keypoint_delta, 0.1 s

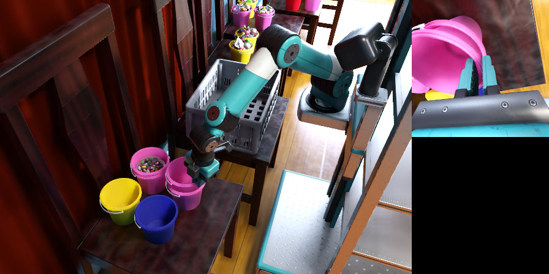R -14 838 743, -8 99 8, 74 11 -66, 11. Camera 1439, 0 66 75, 100 -1 0

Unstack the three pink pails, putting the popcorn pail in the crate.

R501513499503501497497500503
